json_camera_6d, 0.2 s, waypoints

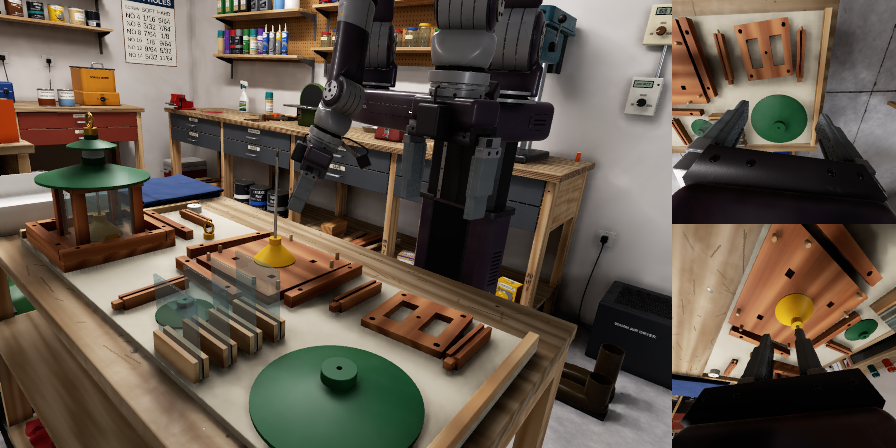R -79 -43 862, -42 87 25, 7 31 -95, 32. L 133 -33 548, -7 95 31, 59 29 -75, 94. Base. Camera 1175, 7 -95 -31
{"right": {"position": [-0.079, -0.043, 0.862], "rotation": [0.906, 0.378, 0.191, 0.071, 0.310, -0.948], "gripper": 0.032}, "left": {"position": [0.133, -0.033, 0.548], "rotation": [0.805, -0.134, 0.578, 0.590, 0.288, -0.754], "gripper": 0.094}, "base": [0.000, 0.000, 0.000]}

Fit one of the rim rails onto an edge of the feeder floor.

{"right": {"position": [-0.079, -0.074, 0.888], "rotation": [0.978, 0.168, 0.124, 0.065, 0.319, -0.946], "gripper": 0.032}, "left": {"position": [0.133, -0.033, 0.547], "rotation": [0.805, -0.134, 0.578, 0.590, 0.287, -0.755], "gripper": 0.094}, "base": [0.000, 0.000, 0.000]}
